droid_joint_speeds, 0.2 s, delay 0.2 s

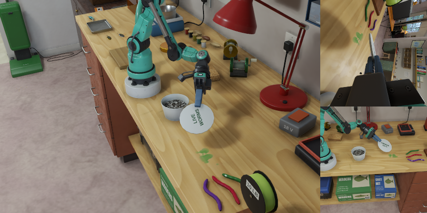R joints 28 26 152 -59 68 -13, 240 -290 1002, -5 -88 -48, -2 -47 88, 3. Camera 303 -1251 1632, -16 82 -55, 99 14 -7

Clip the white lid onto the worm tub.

[-0.68, -0.13, 0.16, -0.03, 1.11, 0.61, 0.95]
